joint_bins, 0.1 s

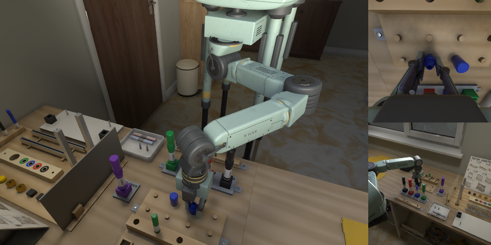R joints -68 97 91 97 83 88 139, 724 174 770, 0 0 -100, 21 -98 0, 24. Torso joints 562. Base. Camera 1020 357 1355, -64 -46 -62, -57 82 -2

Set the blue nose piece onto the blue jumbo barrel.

128 129 126 128 126 129 128 0 128 128 128 128
